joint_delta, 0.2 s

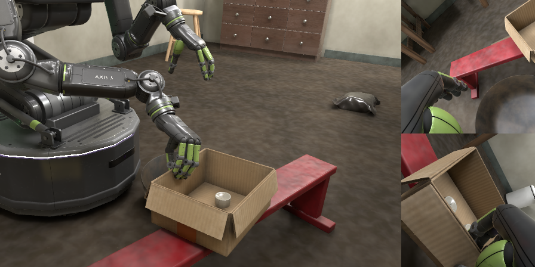R joints 25 15 -48 76 -18 -66 48, 535 -167 275, 10 -36 -93, 99 -2 12, 13, tips 16 24 124, 24 53 126, 4 52 124, -13 51 122, -28 52 110. L joints 8 5 -25 126 -8 -97 23, 411 108 443, 0 0 -100, -100 0 0, 96, tips 15 12 123, 21 -106 124, 4 -106 125, -13 -107 122, -28 -104 102. Torso joints 17. Camera 849 -820 690, -35 85 -39, 91 41 6

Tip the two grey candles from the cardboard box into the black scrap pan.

R500501500502499500501487t503538486i496478490m500489495r501493497l501497499
